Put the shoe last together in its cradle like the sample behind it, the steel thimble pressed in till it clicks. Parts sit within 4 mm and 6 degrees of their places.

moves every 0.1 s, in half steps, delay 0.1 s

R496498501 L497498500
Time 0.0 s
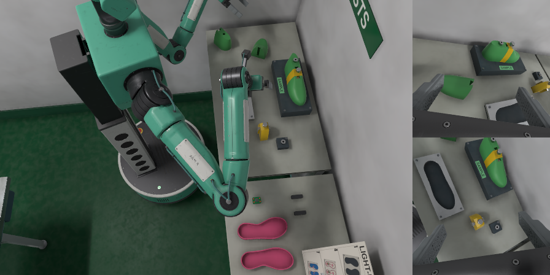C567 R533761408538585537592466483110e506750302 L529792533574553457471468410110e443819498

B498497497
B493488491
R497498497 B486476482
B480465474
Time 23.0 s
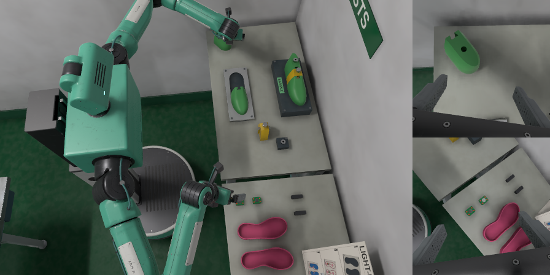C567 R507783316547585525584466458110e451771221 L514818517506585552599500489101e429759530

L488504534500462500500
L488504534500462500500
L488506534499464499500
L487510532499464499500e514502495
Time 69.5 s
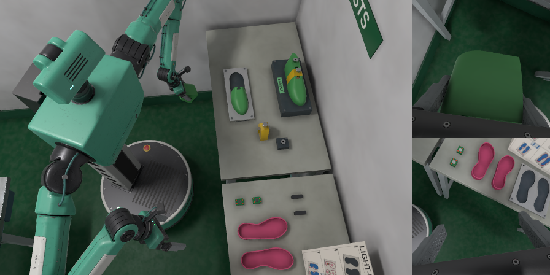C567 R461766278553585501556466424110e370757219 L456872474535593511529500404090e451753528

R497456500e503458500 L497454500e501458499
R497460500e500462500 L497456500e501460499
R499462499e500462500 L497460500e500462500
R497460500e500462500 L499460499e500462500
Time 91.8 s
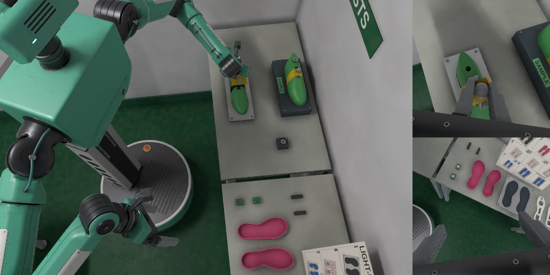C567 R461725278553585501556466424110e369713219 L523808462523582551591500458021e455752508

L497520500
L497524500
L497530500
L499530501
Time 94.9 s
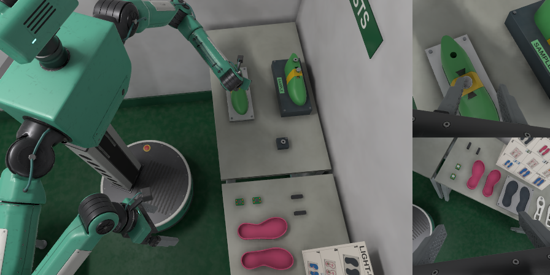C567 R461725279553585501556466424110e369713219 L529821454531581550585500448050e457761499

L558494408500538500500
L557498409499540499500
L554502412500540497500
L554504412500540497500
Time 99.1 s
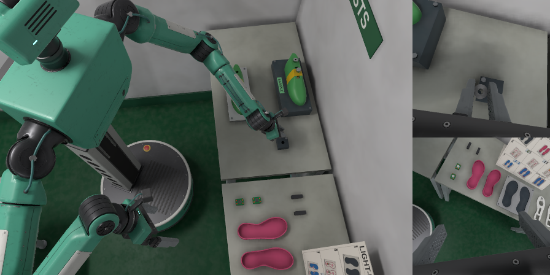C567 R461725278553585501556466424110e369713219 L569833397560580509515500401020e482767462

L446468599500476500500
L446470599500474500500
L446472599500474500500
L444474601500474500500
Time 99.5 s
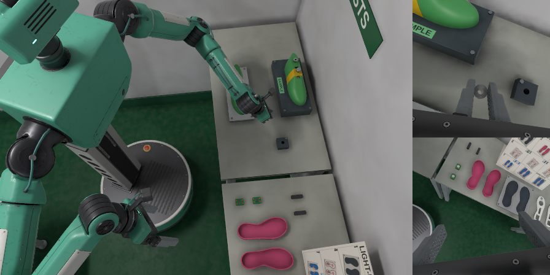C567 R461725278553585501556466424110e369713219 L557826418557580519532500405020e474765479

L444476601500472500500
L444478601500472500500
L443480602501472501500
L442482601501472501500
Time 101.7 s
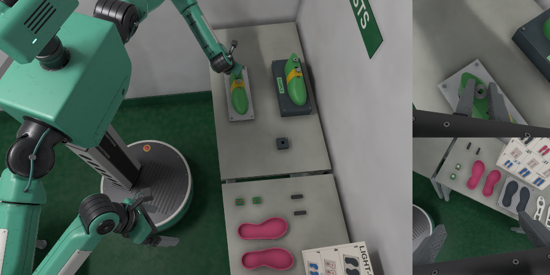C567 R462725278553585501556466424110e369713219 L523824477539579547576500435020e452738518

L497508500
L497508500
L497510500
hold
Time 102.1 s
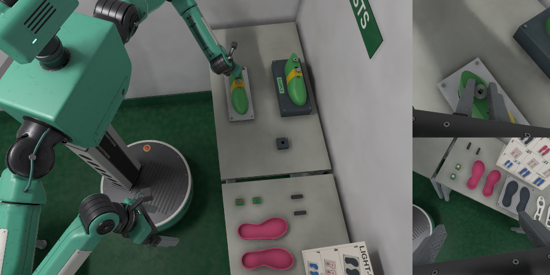C567 R461725278553585501556466424110e369713219 L523826477539579547576500435020e452739517

hold
hold
L499506501
L499514501
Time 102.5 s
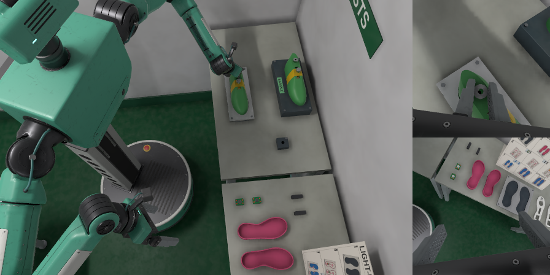C567 R461725278553585501556466424110e369713219 L523827477539579547576500435020e452740517

L497514500
L499508499500500500512
hold
hold
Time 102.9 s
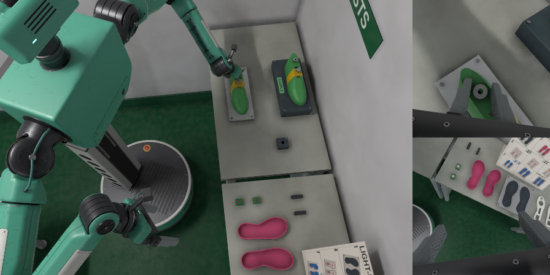C567 R461725278553585501556466424110e369713219 L523830477539579547576500436032e451742516

hold
L499496501
L497486500
L497476500
L497480500
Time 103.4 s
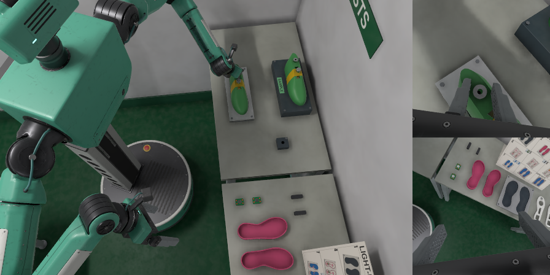C567 R461725278553585501556466424110e369713219 L523828477539579547576500435032e451741516

hold
hold
L499498501500500500468
hold
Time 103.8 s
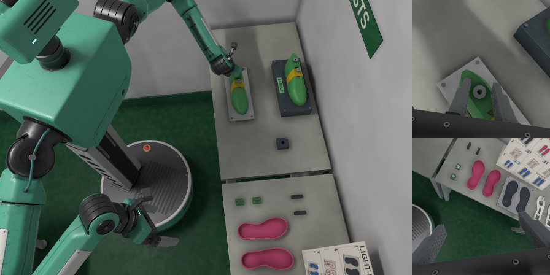C567 R461725278553585501556466424110e369713219 L523826477539579547576500436032e452740517

hold
hold
hold
L497506500
L497514500
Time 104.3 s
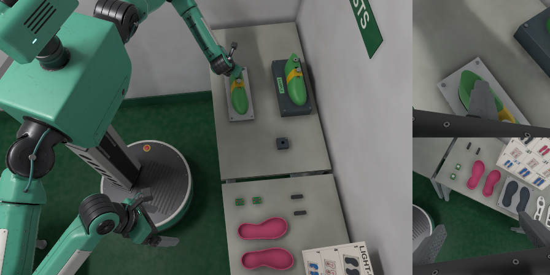C567 R461725278553585501556466424110e369713219 L523826477539579547576500436000e452740517

L497518500
L497522500
L497530500
L499534501
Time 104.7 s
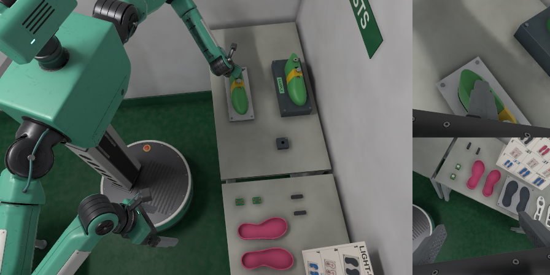C567 R461725278553585501556466424110e369713219 L523828477540579547577500436000e451741516

L499536501
L499534501
L499516501
L499498501
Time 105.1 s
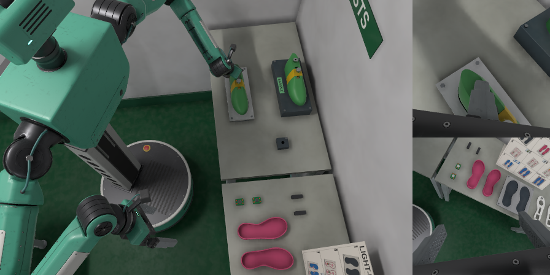C567 R460725278553585501556466424110e370713219 L523828477540577549577500436000e451742516

L499492501
L500490500497500500531
hold
hold
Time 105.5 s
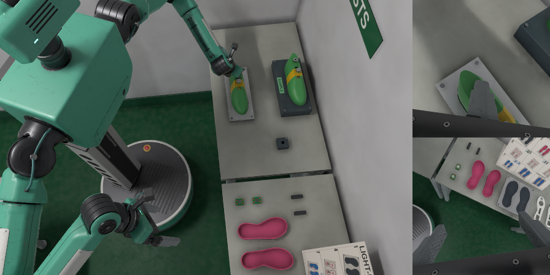C567 R462725279553585501556466424110e369713219 L523827477539579547576500436001e452740517

hold
L499500501
L499510501
L497516500
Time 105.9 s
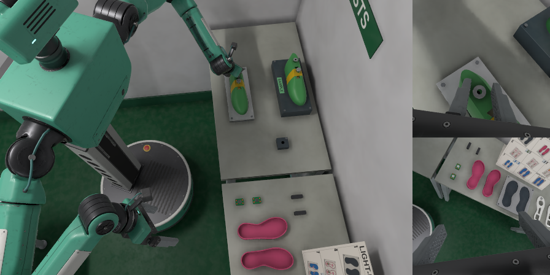C567 R461725278553585501556466424110e369713219 L523827477539579547577500436031e452740517

L497514500
hold
hold
L500498500500500500469
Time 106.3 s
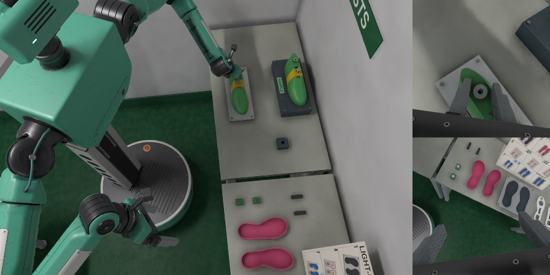C567 R461725278553585501556466424110e369713219 L523830477539579547577500436031e451742516

hold
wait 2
L497498500
L497494500
L497492500
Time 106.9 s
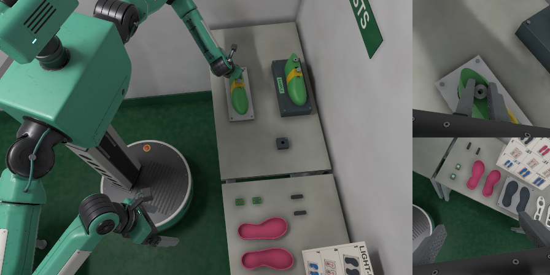C567 R461725278553585501556466424110e369713219 L523830477539579547577500436020e451742516

L499492501
hold
L499494499
hold
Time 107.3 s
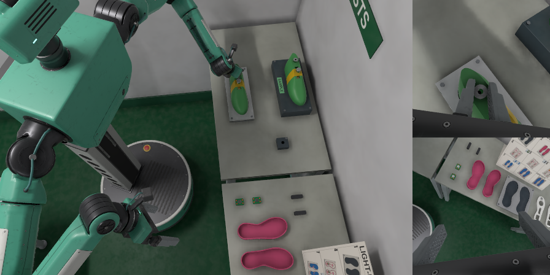C567 R462725279553585501556466424110e369713219 L523829478539579547577501436020e451741516

hold
L497498500
L497502500
L497502500
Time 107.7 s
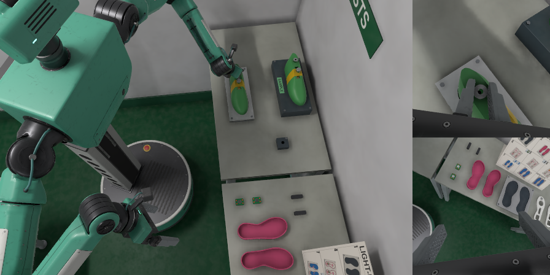C567 R462725278553585501556466424110e369713219 L523829477539579547577500436020e452741516

L499500499499500499528
hold
hold
hold
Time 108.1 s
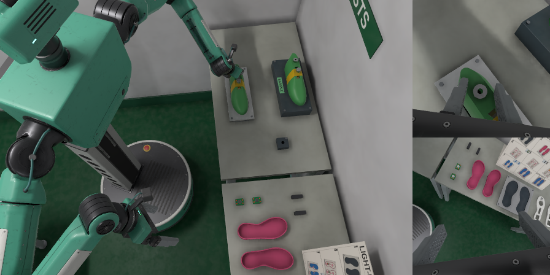C567 R461725278553585501556466424110e369713219 L523830477539579546577500436048e451742516

L497496500
L496480501
L497462500
L490440493
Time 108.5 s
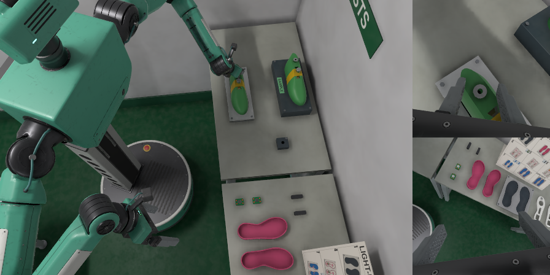C567 R462725278553585501556466424110e369713219 L523827477539579546577500436048e451741517

L483426486
L479420478
L479424476
L481440480
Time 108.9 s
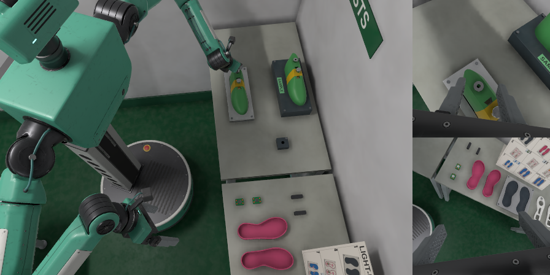C567 R461725278553585501556466424110e369713219 L520812474539580546576499436048e453732520

L486460486
L493480493
hold
hold
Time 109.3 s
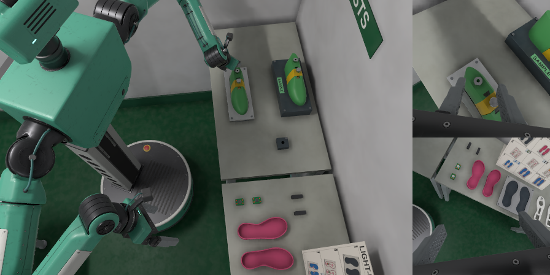C567 R461725278553585501556466424110e369713219 L517805471539579546577500436048e454728522

hold
hold
hold
hold
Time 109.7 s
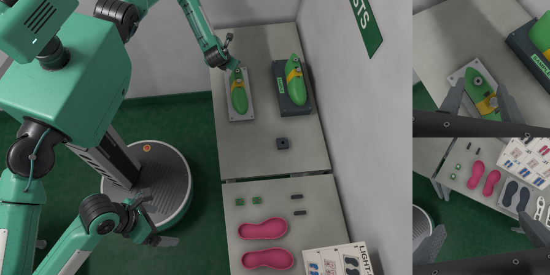C567 R461725278553585501556466424110e369713219 L517805471539579546577500436048e454728521

hold
hold
hold
hold
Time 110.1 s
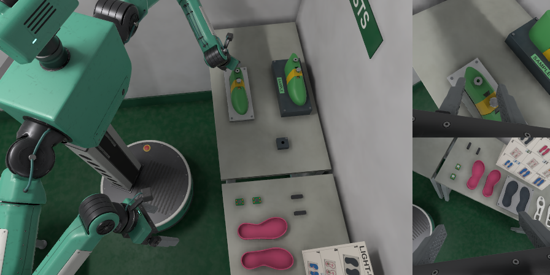C567 R461725278553585501556466424110e369713219 L517805471539579546577500436048e454728521

done
